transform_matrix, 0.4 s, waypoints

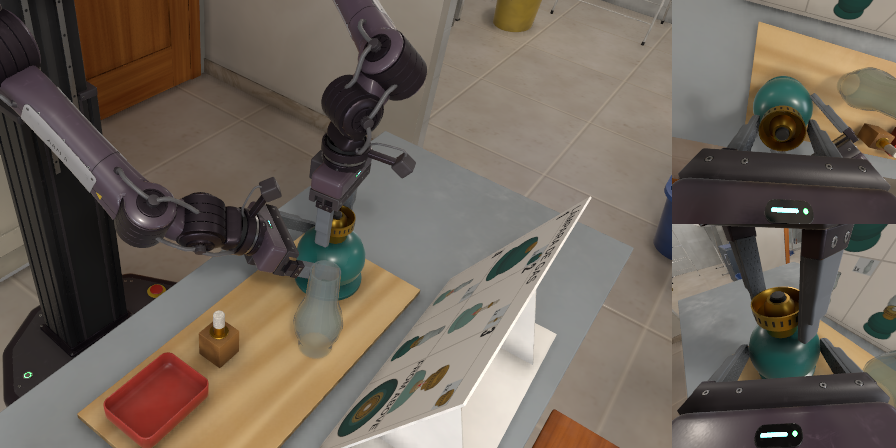R 505 74 79, 44 77 -46, 87 -50 0, 102. L 516 92 128, -1 0 -100, 21 -98 0, 68. Base. Camera 940 -553 784, -42 64 -65, 78 62 11
right matrix: 0.228 0.867 0.443 0.505 0.396 -0.498 0.771 0.074 0.889 0.000 -0.457 0.079; gripper: 0.102
left matrix: 0.978 0.206 -0.007 0.516 0.206 -0.979 0.001 0.092 -0.006 -0.002 -1.000 0.128; gripper: 0.068
base: 0.000 0.000 0.000

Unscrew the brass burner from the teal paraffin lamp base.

right matrix: 0.228 0.867 0.444 0.505 0.395 -0.499 0.771 0.075 0.890 0.000 -0.456 0.078; gripper: 0.094
left matrix: 0.908 -0.420 -0.001 0.516 -0.420 -0.908 0.001 0.092 -0.001 0.000 -1.000 0.128
